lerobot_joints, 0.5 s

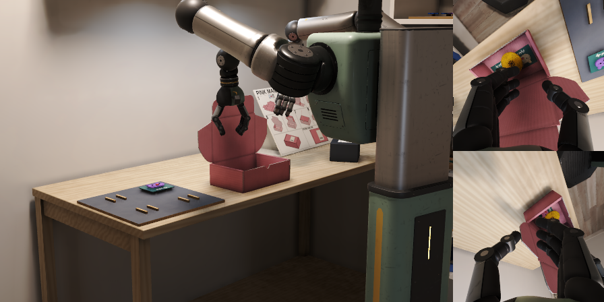R joints 114 22 -128 61 -65 50 -25, 665 -194 226, -7 32 -95, -92 35 18, 26, tips 0 -22 145, 23 21 147, 0 21 147, -23 21 147. L joints 117 22 -116 95 -66 22 50, 566 86 199, 4 -9 -100, 40 92 -7, 39, tips 0 33 145, 23 -24 147, 0 -23 147, -23 -23 147. Torso joints 697. Base. Camera -1130 1235 563, 81 -54 -21, -55 -83 -1
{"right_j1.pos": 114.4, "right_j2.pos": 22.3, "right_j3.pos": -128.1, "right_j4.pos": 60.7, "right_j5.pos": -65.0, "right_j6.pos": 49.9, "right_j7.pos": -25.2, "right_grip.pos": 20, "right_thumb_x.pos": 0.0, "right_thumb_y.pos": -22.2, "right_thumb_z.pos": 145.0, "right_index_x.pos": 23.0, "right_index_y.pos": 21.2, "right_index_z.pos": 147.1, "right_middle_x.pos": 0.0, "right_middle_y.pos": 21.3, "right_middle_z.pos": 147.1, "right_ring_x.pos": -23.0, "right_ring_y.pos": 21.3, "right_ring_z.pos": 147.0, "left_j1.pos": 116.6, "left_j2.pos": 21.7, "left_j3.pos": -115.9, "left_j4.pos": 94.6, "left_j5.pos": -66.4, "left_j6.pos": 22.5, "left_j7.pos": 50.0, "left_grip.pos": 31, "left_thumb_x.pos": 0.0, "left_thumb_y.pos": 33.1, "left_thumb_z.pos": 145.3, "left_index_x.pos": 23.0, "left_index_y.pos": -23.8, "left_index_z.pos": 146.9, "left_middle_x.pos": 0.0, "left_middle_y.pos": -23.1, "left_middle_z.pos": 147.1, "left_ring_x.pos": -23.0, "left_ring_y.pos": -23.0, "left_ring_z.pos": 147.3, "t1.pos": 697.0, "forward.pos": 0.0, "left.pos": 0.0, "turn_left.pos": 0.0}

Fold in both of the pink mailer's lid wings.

{"right_j1.pos": 117.3, "right_j2.pos": 15.2, "right_j3.pos": -134.0, "right_j4.pos": 58.7, "right_j5.pos": -60.3, "right_j6.pos": 53.9, "right_j7.pos": -40.1, "right_grip.pos": 21, "right_thumb_x.pos": 0.0, "right_thumb_y.pos": -22.2, "right_thumb_z.pos": 144.8, "right_index_x.pos": 23.0, "right_index_y.pos": 21.3, "right_index_z.pos": 147.1, "right_middle_x.pos": 0.0, "right_middle_y.pos": 21.2, "right_middle_z.pos": 147.1, "right_ring_x.pos": -23.0, "right_ring_y.pos": 21.2, "right_ring_z.pos": 147.1, "left_j1.pos": 122.2, "left_j2.pos": 29.5, "left_j3.pos": -121.5, "left_j4.pos": 91.6, "left_j5.pos": -62.3, "left_j6.pos": 29.7, "left_j7.pos": 5.5, "left_grip.pos": 21, "left_thumb_x.pos": 0.0, "left_thumb_y.pos": 23.3, "left_thumb_z.pos": 144.8, "left_index_x.pos": 23.0, "left_index_y.pos": -20.9, "left_index_z.pos": 146.9, "left_middle_x.pos": 0.0, "left_middle_y.pos": -20.9, "left_middle_z.pos": 146.9, "left_ring_x.pos": -23.0, "left_ring_y.pos": -20.9, "left_ring_z.pos": 147.2, "t1.pos": 696.6, "forward.pos": 0.0, "left.pos": 0.1, "turn_left.pos": 0.0}
